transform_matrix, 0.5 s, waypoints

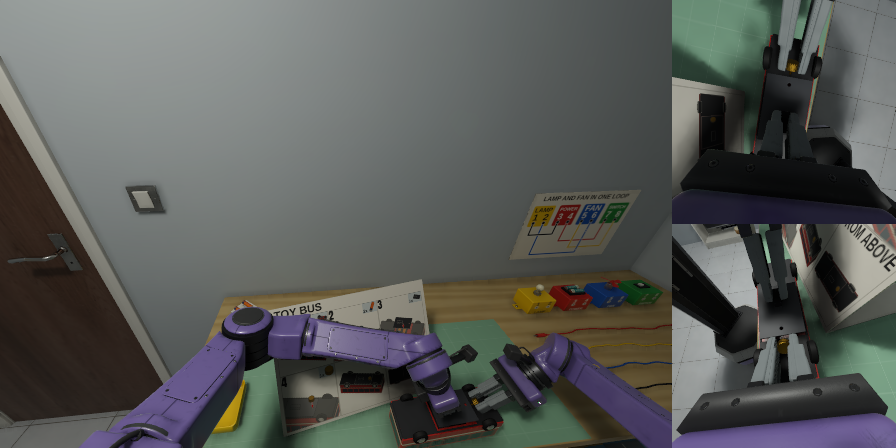R 552 -130 86, -41 63 -66, 83 55 1, 16. L 503 -57 100, 22 -34 -91, -84 -55 0, 11. Base. Camera 128 40 721, 80 38 -47, 43 -90 0
right matrix: -0.367 0.833 -0.414 0.552 0.544 0.553 0.631 -0.130 0.755 0.006 -0.656 0.086; gripper: 0.016
left matrix: 0.499 -0.837 0.224 0.503 -0.765 -0.547 -0.341 -0.057 0.407 -0.001 -0.913 0.100; gripper: 0.011
base: 0.000 0.000 0.000

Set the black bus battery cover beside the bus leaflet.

right matrix: -0.371 0.833 -0.411 0.552 0.553 0.554 0.622 -0.130 0.746 0.003 -0.666 0.076; gripper: 0.000
left matrix: 0.501 -0.837 0.221 0.460 -0.765 -0.547 -0.340 0.009 0.406 0.001 -0.914 0.121; gripper: 0.000
